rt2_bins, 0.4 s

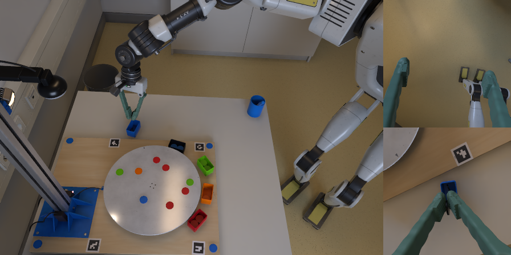R 712 -640 101, 21 13 -97, 50 -87 0, 1. L 525 401 290, 0 0 -100, 0 -100 0, 124. Camera 1047 -36 950, -44 -40 -81, -72 69 5

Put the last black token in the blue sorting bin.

0 127 126 128 128 128 128 255 128 128 128 128 128 128 0
